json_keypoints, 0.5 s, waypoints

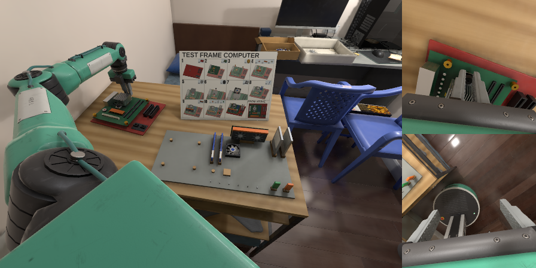R 442 -235 284, 0 0 -100, 0 -100 0, 110. L 463 832 58, 0 0 -100, 53 -85 0, 13. Base. Head 40 47. Camera 115 53 574, 52 44 -73, 64 -77 0
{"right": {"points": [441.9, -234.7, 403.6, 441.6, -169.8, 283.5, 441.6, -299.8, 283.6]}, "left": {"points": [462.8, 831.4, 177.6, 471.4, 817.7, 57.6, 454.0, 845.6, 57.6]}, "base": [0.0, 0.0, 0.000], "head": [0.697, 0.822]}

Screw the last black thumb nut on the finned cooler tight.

{"right": {"points": [441.7, -235.9, 403.5, 441.4, -170.8, 283.5, 441.4, -300.8, 283.4]}, "left": {"points": [463.2, 829.5, 177.0, 466.3, 819.8, 57.0, 459.8, 839.5, 57.0]}, "base": [0.1, -0.2, -0.001]}
